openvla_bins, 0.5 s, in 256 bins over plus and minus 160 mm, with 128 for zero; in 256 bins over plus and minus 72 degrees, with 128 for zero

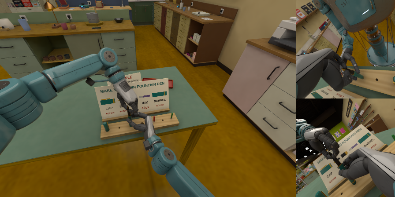R -79 89 547, -90 -22 38, 42 -69 59, 10, tips 17 37 125, 22 62 127, 5 60 129. L -79 53 522, 0 73 68, -80 -41 44, 1, tips 18 -35 106, 19 -56 108, 6 -44 63. Base. Head -6 43. Camera 520, 0 -73 -68

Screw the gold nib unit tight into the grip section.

128 128 128 128 128 128 0 128 128 128 128 128 128 128 128 128 129 128 127 127 148 146 0 128 128 128 128 128 128 128 128 128 128 128 128 128 128
